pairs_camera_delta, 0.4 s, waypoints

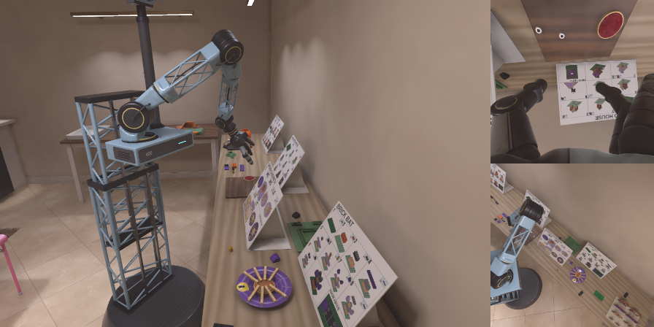R 31 -42 1754, 54 75 39, 1 -47 89, 91, tips 0 -59 176, 30 124 158, 0 56 178, -30 125 157. Base. Camera 792, -2 -94 -34

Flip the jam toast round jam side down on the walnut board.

position x=-8 y=+74 z=+148 rotation rx=-6.9 ry=-23.6 rz=-9.9 thumb thumb_x=+0 thumb_y=+0 thumb_z=+0 index index_x=+0 index_y=+1 index_z=-1 middle middle_x=+0 middle_y=+0 middle_z=+0 ring ring_x=+0 ring_y=+1 ring_z=+0 | base forward=+0 left=+0 turn_left=+0.0
